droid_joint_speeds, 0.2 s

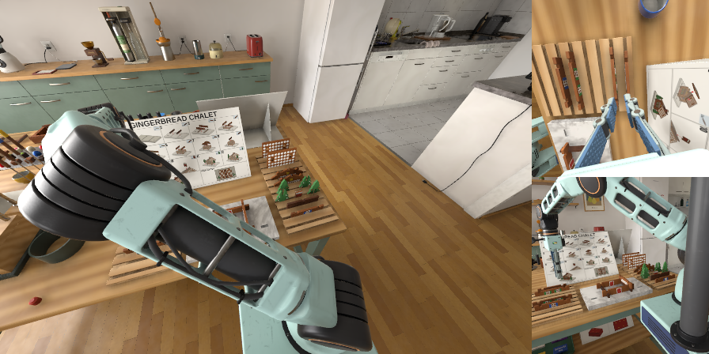R joints -68 48 -45 71 33 74 101, 462 411 899, 0 -1 -100, 97 24 -1, 20. Torso joints 250. Base. Camera -1 118 1387, 68 -15 -72, -21 -98 0

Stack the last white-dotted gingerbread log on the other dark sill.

[0.13, 0.50, -0.08, -0.70, 0.31, 0.26, 0.72, 0.86, 0.003, 0.000, 0.000, 0.00]
